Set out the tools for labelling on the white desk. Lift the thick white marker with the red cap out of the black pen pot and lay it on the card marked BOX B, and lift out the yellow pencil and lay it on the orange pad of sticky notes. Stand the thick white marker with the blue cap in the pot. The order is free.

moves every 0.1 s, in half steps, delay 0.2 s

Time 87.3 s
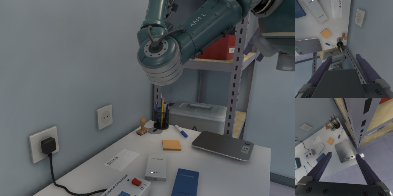C516 R599518454460590515584530544080e673485434 L504521430498581559413470539080e504512356

hold
R500504500 L500504500
R500518500e500518500 L500518500e500518500
R500534500e500536500 L500534500e498536501
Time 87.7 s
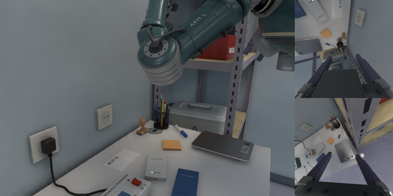C516 R599518454460590515584530544080e673485434 L504521430498581559413470539080e504512356

R500548500e500548500 L500548500e500548500
R500554500e502550499 L500554500e507550496
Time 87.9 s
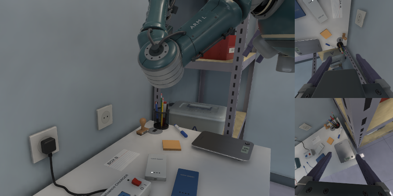C516 R599521454460590515584530544080e673486434 L504523430498581559413470539080e504513355

R500552500e502548499 L500554500e507548496
R500544500e500542500 L500544500e502542499
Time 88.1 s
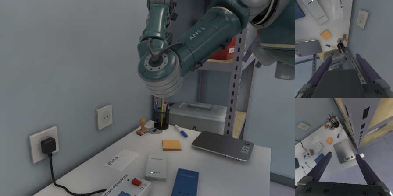C516 R599526454460590515584530544080e673491434 L504529430498581559413470539080e504518355

R500542500e500542500 L500540500e500540500
R500540500e500540500 L500538500e498540501
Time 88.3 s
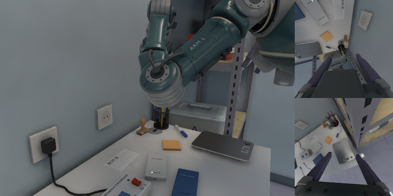C516 R599531454460590515584530544080e673497434 L504534430499581559413470539080e505524355

R500532500e498536501 L500534500e495536503
R500520500e498526504 L500520500e490526506
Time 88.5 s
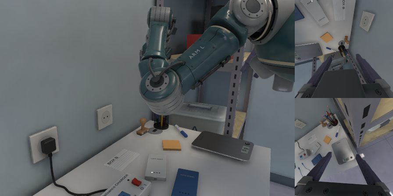C516 R599536454460590515584530544080e673501434 L504538430498581559413470539080e505528355

hold
hold
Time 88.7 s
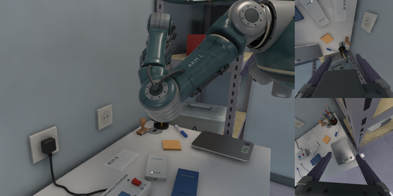C516 R599538454460590515584530544080e673505434 L504541430499581559413470539080e505532355

hold
hold
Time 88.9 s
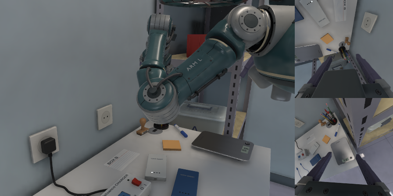C516 R599539454460590515584530544080e673507434 L504542430498581559413470539080e503533356

hold
R500500500 L510502513500500500460e491490501
L519506528501500497460e484482509
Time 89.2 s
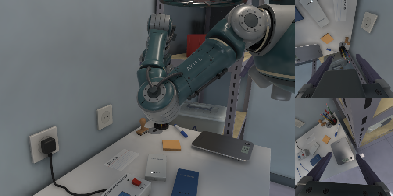C516 R599539454460590515584530544080e673506434 L504542430498581559413470539080e504533356

L532508546501496495460
L543512558502492492500
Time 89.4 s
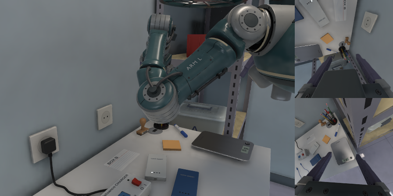C516 R599539454460590515584530544080e673506434 L505542431498581559413470539080e503532356

L551516567504486491500
L554520573506482490460
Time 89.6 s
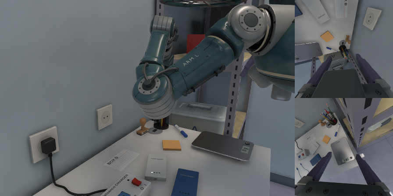C516 R599539454460590515584530544080e673506434 L508543435499581559412472538080e501530358

L550522570507478489460
L541522566507476489500
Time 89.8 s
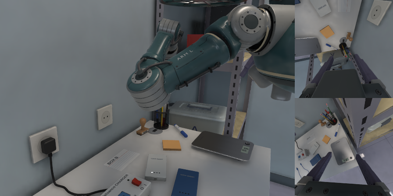C516 R599539454460590515584530544080e673506434 L513545442499580559409474533065e497527363

L534522561507476489500
L531526565507472489500
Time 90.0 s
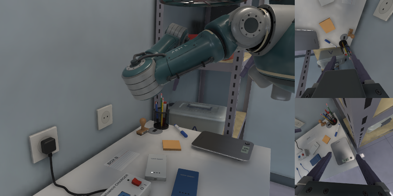C516 R599539454460590515584530544080e673506434 L518547450497579561406477525047e494523370

L532530567507468489500
L527532565507464489500
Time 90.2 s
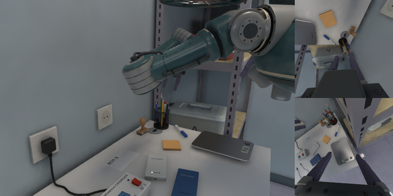C516 R599539454460590515584530544080e673506434 L522550456494578562404480516029e495524377

L522532561507464489500
L516532555508464490500e547528549
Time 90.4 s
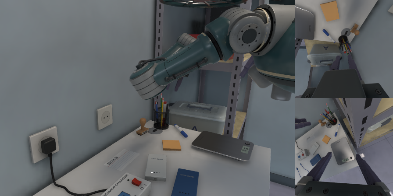C516 R599539454460590515584530544080e673506434 L525553463490577563402483505025e500530385

L513534553509464492500e535510544
L506534550509464492500e513484546
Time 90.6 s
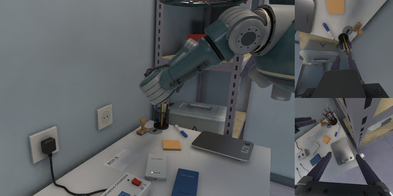C516 R599539454460590515584530544080e673506434 L527556469485576563401487492025e506534392

L502536547509464492500e500462551
L491538545508466493500e501460548
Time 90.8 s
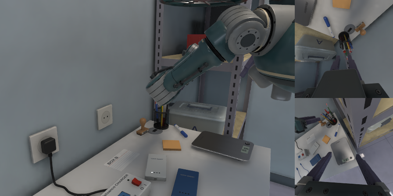C516 R599539454460590515584530544080e673506434 L528560475479575563403490478025e510536396

L489540544506472494500e508468542
L487536538504484495500e510482529
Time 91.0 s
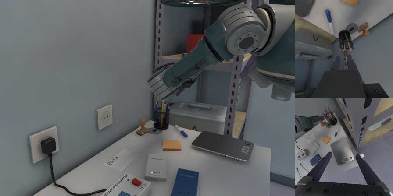C516 R599539454460590515584530544080e673506434 L529564480472573562406494466025e510532402

L489530529e507492517
L493518516
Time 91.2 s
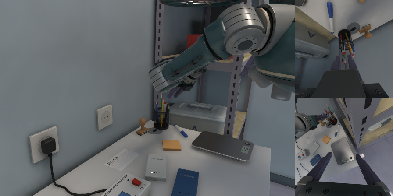C516 R599539454460590515584530544080e673506434 L527568485467573560410496456025e511529406

hold
hold
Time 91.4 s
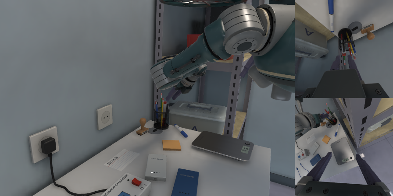C516 R599539454460590515584530544080e673506434 L526571488466572560412497453025e512528408

hold
L494512510503500501500
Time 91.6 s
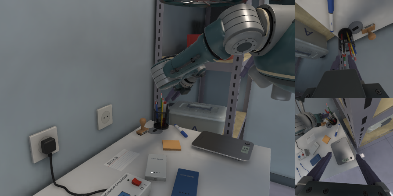C516 R599539454460590515584530544080e673506434 L526572489466572560412497453025e512528409

L489524520504500500500e501494506
L486530524503500498500e503492510
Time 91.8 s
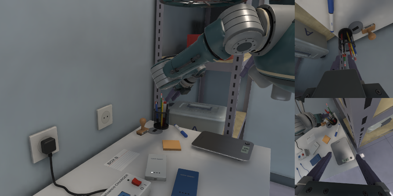C516 R599539454460590515584530544080e673506434 L526572489466572560412498453025e512528409

L485524525503500498500e503492510
L489524520e508498509
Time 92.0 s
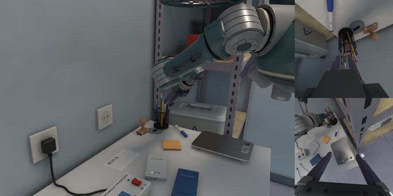C516 R599539454460590515584530544080e673506434 L524575491466571561412498453025e512528409

L490520518502500499500e510500508
L494516513
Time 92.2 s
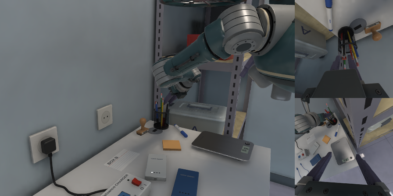C516 R599539454460590515584530544080e673506434 L523578494467571562412499453025e513527410

L496512509
hold
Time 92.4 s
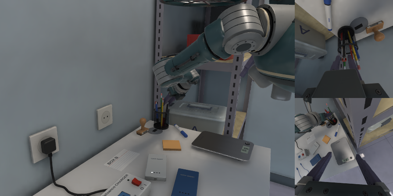C516 R599539454460590515584530544080e673506434 L522580496467571562412500453025e514527411

L498502501
hold
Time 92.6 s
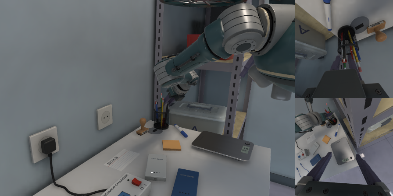C516 R599539454460590515584530544080e673506434 L521581496467571562412500453025e515527411

L498500501500500500475
hold
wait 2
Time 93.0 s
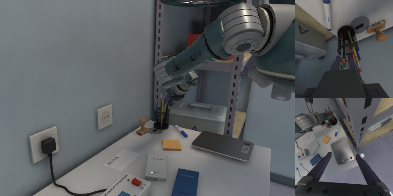C516 R599539454460590515584530544080e673506434 L521581497467571562412500453025e515527411

hold
hold
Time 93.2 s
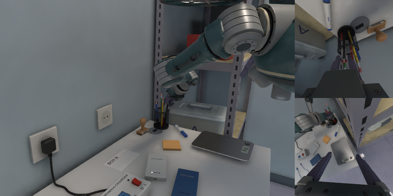C516 R599539454460590515584530544080e673506434 L521581497467571562412500453020e515527411

hold
hold
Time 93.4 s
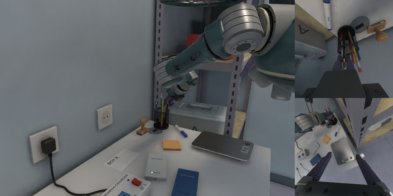C516 R599539454460590515584530544080e673506434 L521581497467571562412500453014e515527412

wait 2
L500484500
L500464500
L500438500
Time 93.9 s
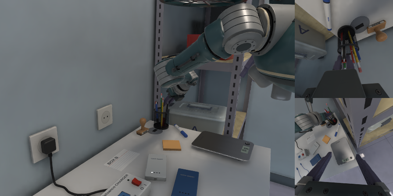C516 R599539454460590515584530544080e673506434 L521581497467571562412500453014e515527412

L500420500
L500404500
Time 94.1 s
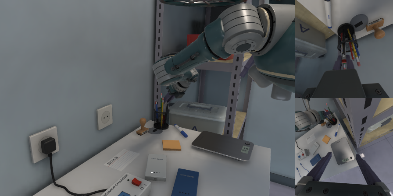C516 R599539454460590515584530544080e673506434 L521578496467571562412500453014e514526412

L500394500
L498386497
